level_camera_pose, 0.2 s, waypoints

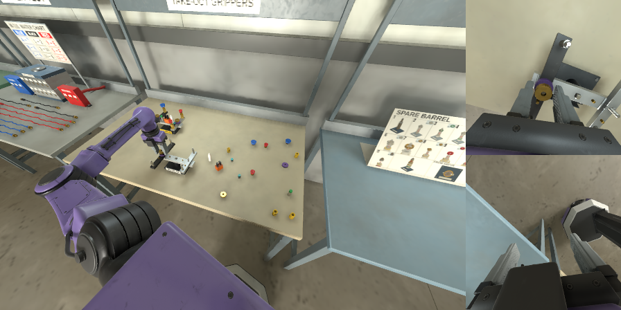R 525 447 -72, 0 100 0, -75 0 -66, 94. L -365 581 542, 0 100 0, 99 0 -14, 37. Base. Head 34 48. Camera 669, 0 75 66, 100 0 0
R631612232500600500425500434094 L409645385500600500599500486037 B500500500 E500500

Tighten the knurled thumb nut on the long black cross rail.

L409645385500600500599500489037
